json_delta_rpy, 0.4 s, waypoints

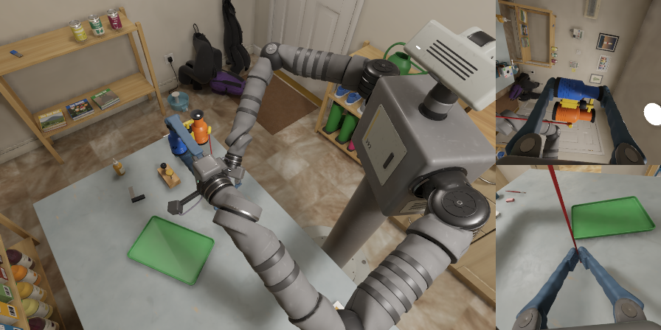R 582 -4 79, 34 72 -61, 91 -42 0, 0. L 658 23 487, 50 -86 0, -1 0 100, 91. Camera 550 498 1003, -8 -59 -80, -99 10 2

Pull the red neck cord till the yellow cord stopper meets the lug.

{"right": {"position": {"x": -48.8, "y": -109.2, "z": -6.1}, "rotation": {"roll": -13.6, "pitch": 6.5, "yaw": -1.0}}, "left": {"position": {"x": 24.4, "y": 21.9, "z": -54.2}, "rotation": {"roll": 25.7, "pitch": 3.6, "yaw": -5.7}, "grip": 0.66}}
